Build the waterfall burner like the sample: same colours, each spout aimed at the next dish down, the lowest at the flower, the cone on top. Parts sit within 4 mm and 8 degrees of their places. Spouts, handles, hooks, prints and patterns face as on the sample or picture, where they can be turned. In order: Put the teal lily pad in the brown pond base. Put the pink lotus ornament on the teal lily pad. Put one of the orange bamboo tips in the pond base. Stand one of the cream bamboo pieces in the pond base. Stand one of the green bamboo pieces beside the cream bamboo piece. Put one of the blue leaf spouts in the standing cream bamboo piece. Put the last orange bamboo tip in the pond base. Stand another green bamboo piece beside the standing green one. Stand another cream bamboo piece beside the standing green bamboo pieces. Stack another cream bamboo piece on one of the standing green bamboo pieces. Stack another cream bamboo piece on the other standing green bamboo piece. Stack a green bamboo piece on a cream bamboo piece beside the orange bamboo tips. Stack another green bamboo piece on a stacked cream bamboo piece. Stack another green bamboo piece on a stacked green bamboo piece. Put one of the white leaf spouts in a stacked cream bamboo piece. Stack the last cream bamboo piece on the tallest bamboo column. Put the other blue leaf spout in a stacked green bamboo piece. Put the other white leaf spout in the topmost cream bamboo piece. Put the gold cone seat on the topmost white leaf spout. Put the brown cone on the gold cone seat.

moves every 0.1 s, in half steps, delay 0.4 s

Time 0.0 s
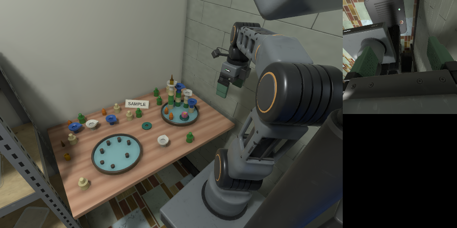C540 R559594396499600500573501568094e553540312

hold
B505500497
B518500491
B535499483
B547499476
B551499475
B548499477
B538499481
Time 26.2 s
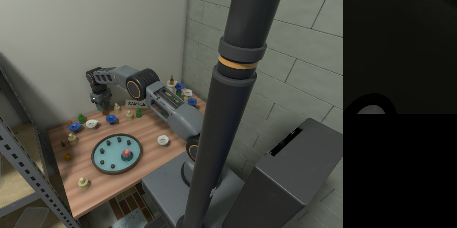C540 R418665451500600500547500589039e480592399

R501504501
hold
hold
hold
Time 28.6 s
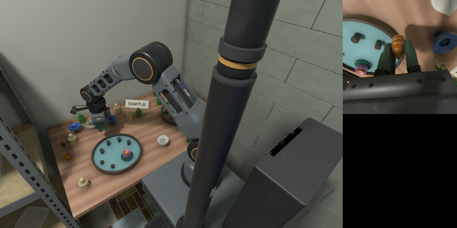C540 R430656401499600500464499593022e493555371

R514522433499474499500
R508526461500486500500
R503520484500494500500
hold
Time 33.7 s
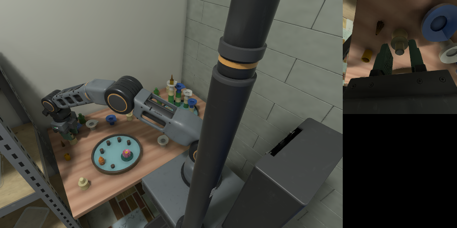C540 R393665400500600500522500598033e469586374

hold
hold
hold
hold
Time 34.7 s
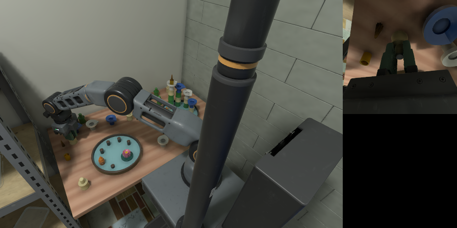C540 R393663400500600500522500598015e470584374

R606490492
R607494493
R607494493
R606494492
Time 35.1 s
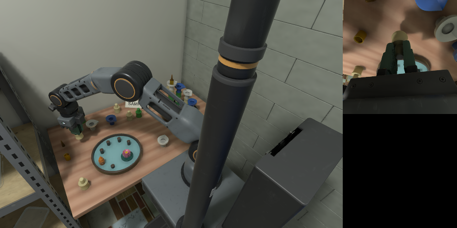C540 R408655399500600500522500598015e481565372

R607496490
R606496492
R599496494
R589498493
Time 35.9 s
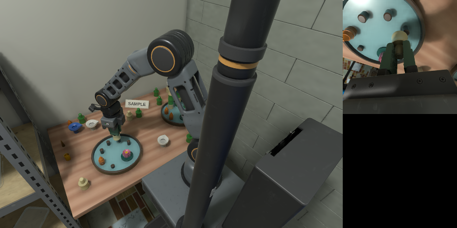C540 R452653396500600500522500597015e509545366

hold
hold
R497510500
R497520500
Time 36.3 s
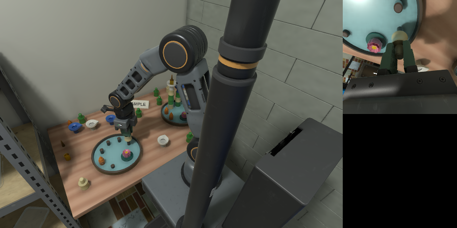C540 R460653395500600500522500597015e512543366

R497528500
R499526501
R500526500
R500526500
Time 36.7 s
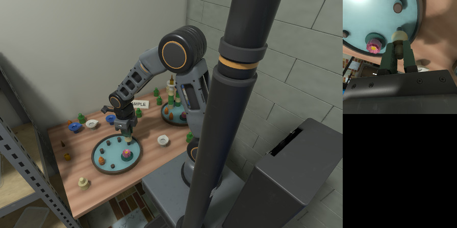C540 R460656396500600500522500597015e510544367

R500520500
R500512500
R500506500
hold
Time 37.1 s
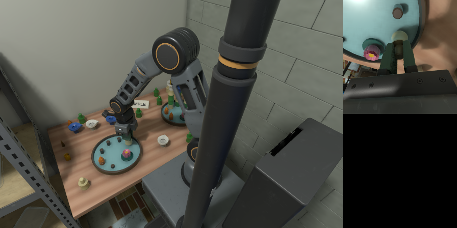C540 R460661396500600500522500597015e507546369

hold
R500502500500500500511
R500498500
hold
hold
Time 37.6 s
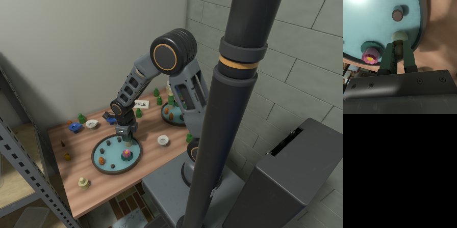C540 R460662396500600500522500597015e506547369

hold
hold
hold
hold
R500476500
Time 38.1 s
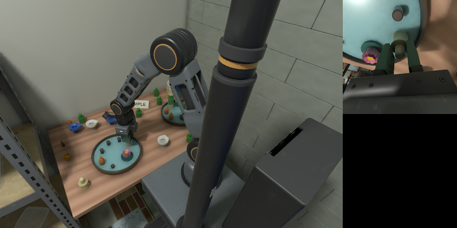C540 R460662396500600500522500597026e506546369

R499456504500500500506
R501448523500498500500
R506458548500496500500
R509480577500494500500
R510498600500492500500
R510512610500490500500
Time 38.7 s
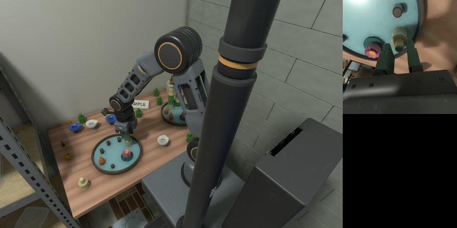C540 R460655397500600500522500598026e510544367

R510514613501488499500
R511514611501488499500
R511512611501488499500
R510514607500490500500
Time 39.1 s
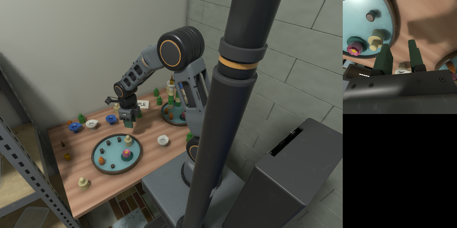C540 R461653416499600499516501599032e509547375

R509514596500492500500
R506514572503494500500
R504512546503496500500
R501508523
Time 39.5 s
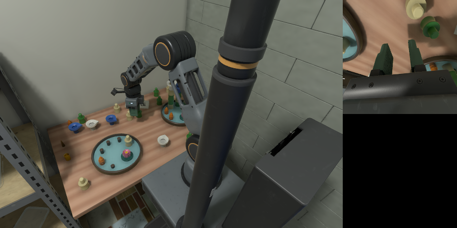C540 R463656439500600499508501600032e506554388

hold
hold
hold
R500500500
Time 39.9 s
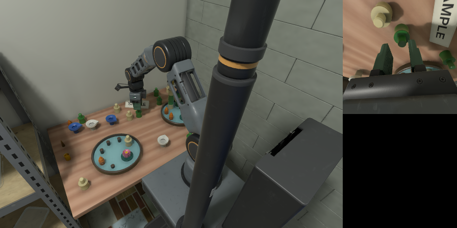C540 R464658450500600500505500600032e505560395

hold
R500508500
R500516500
R500522500
R500522500
R500524500
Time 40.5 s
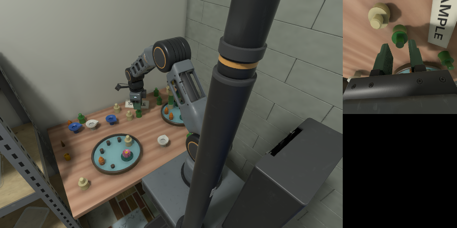C540 R464658450500600500505500600032e505560395

R500522500500500500477
R500516500
R500510500
hold
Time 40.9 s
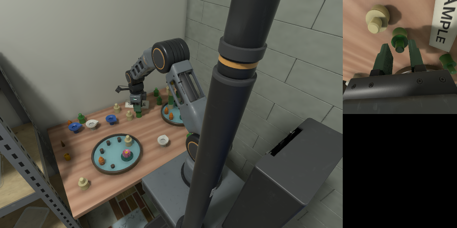C540 R464663450500600500505500600032e504562397

hold
hold
hold
hold
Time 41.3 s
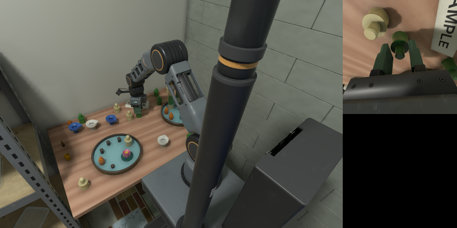C540 R464666450500600500505500600027e503563397

hold
R500478500
R500454497
R495432482
R489430464
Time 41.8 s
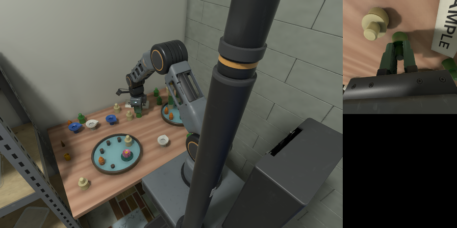C540 R464666450500600500505500600015e503563397

R478450438
R471478415
R465496400
R464500396
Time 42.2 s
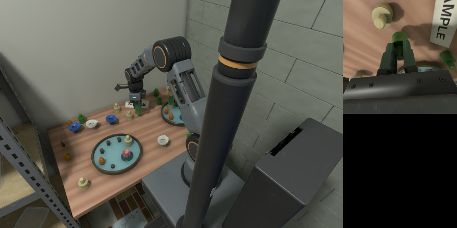C540 R463654447500600500505500600015e506557391

R465500394
R464500393
R467502399
R469504408499500501500
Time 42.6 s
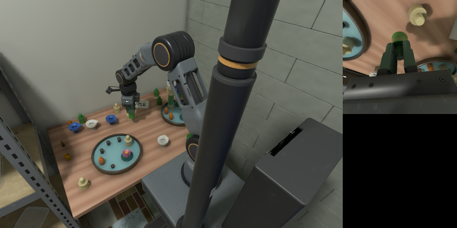C540 R457652427500600501505499600015e506551381

R476506431
R484506454
R493504478
R497502492
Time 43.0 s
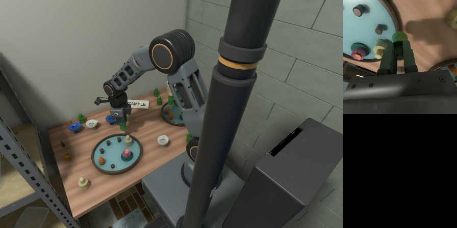C540 R450652406500600501505499600015e505548372

hold
hold
R499510501
R499522501
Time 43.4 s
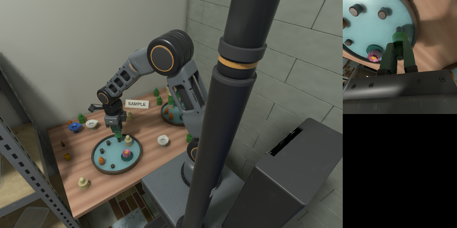C540 R448653400500600500505500600015e504547369

R497528500
R500526500
R500526500
R499526501
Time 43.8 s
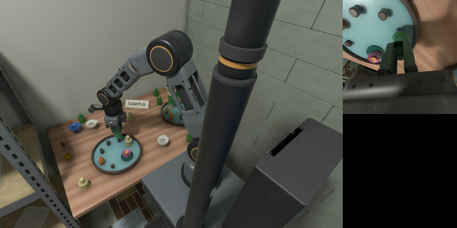C540 R448656400500600500505500600015e503548370

R500520500
R500514500
hold
hold
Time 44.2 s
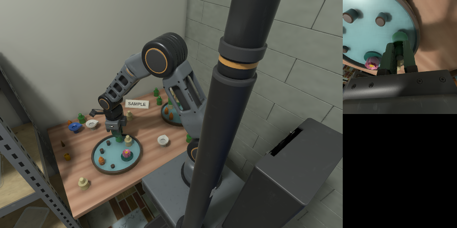C540 R448661400500600500505500600015e500551372

R500502500500500500511
R500500500
hold
hold
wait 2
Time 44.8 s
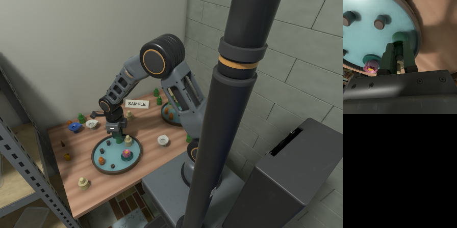C540 R448663400500600500505500600015e499551372

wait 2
R500478500
R499458501500500500540
R485448505
R468454512500498500500
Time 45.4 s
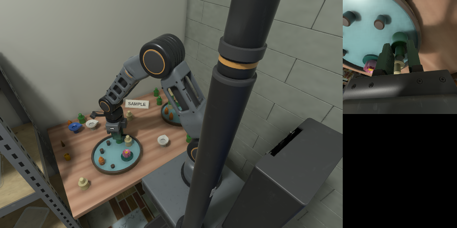C540 R448663400500600500505500600026e499551372

R440472519499494499500
R418494526499492499500
R403508532500492500500
R401510530501492501500
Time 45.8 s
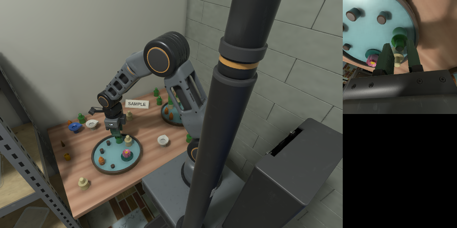C540 R446654401499600500505500600026e502549370

R404510530501490501500
R401510533500490500500
R401512533500490500500
R401512530501490501500
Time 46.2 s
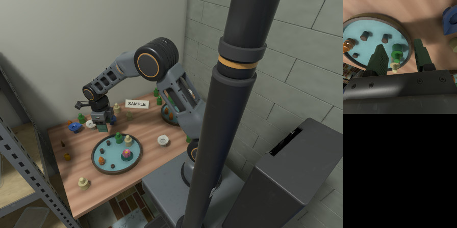C540 R428653406500600500499500600059e490558375

R408514528501492501500
R421516526500494503500
R443520519499496501500
R463520512
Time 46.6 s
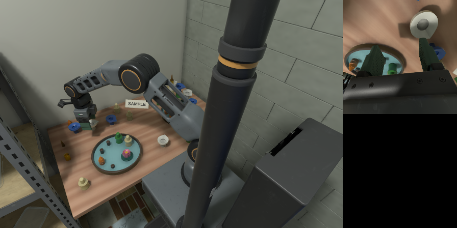C540 R408655413501600500492500600066e476576380

R482512505501498501500
R495504503
hold
hold
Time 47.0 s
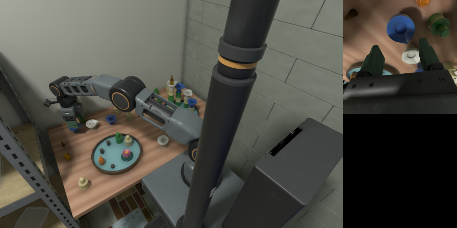C540 R393659417500600499488501599066e468596383

R500508500
R500516500
R500528500
R500534500500500500477
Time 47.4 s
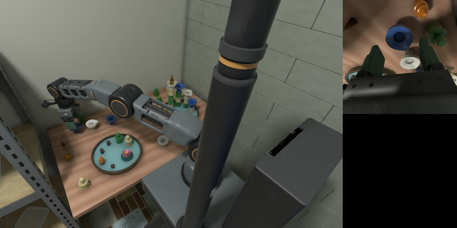C540 R391660417500600500487500599066e468598383

R500528500
R500514500
hold
hold
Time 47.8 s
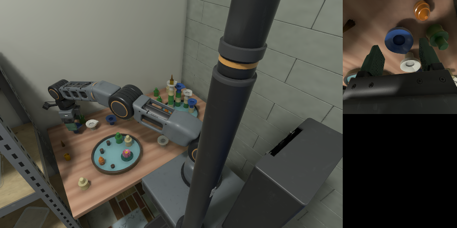C540 R391664417500600500487500599066e467600383

hold
hold
hold
hold
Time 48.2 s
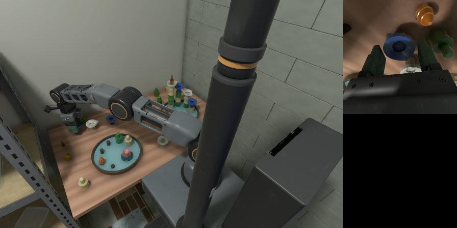C540 R391667417500600500487500599053e467601383

R503478500500500500490
R507454498500504500500
R529434491500522500500
R554430481500542500500
R578440472500558500500
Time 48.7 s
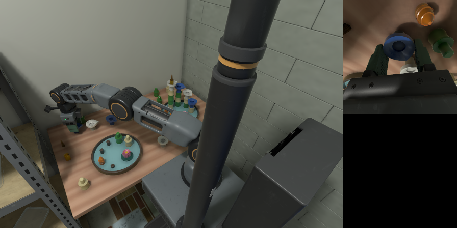C540 R391665417500600500487500599051e467600383

R590460467499570499500
R594476466497578500500
R592484469497578500500
R589488469499578499500
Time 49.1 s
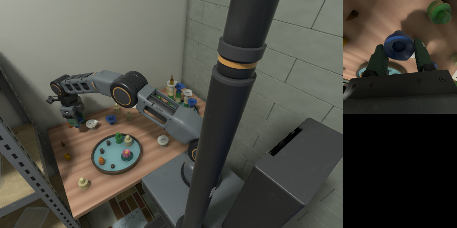C540 R401652414499600501514500599050e475578380

R584490468499578499500
R583490469499578499500
R586490469499580499500
R590488467500578500500
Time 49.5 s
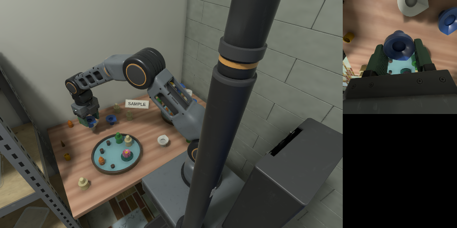C540 R421648408499600500565501576050e489559375

R594488466500576500500
R596490467499568499500
R587496470499558499500
R567504476499540499500
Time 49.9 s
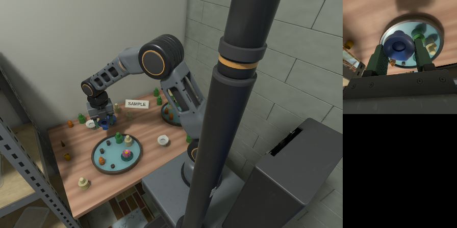C540 R439646401499600500596501529050e502549369

R543510485499524499500
R519510493
hold
hold
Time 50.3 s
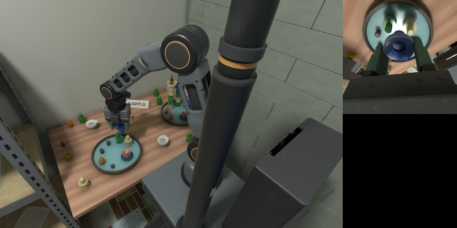C540 R457645395499600500599501488050e515542363

R500500500
hold
R501510499
R501520499
R499528499
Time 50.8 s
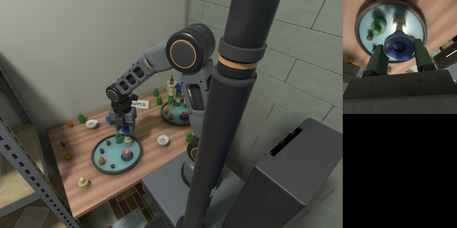C540 R459646394500600499599500483050e516542363

R500528500
R500526500
R500524500
R500520500
